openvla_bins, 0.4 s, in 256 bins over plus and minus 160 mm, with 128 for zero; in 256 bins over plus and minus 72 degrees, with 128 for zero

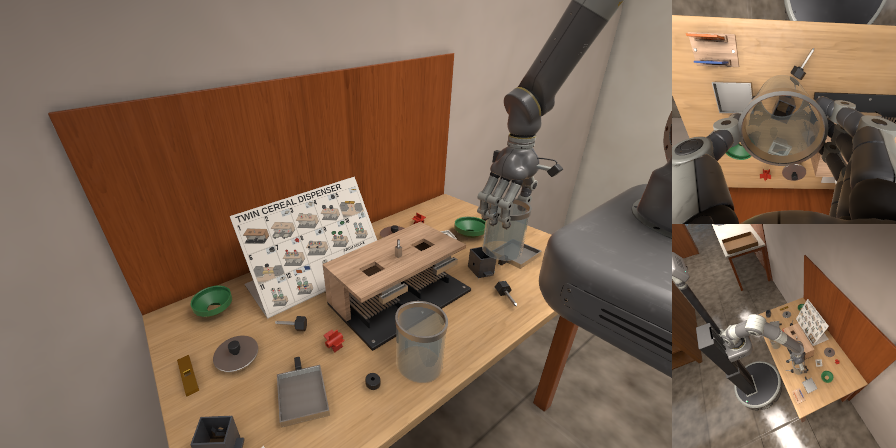R 460 -35 921, 8 87 48, -85 31 -43, 99, tips 0 -63 175, 30 49 178, 0 59 178, -30 51 178. Base. Camera 678, -8 -87 -48

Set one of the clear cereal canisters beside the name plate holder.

184 92 188 128 128 128 141 128 128 128 128 128 128 128 128 128 128 128 128 128 128 128
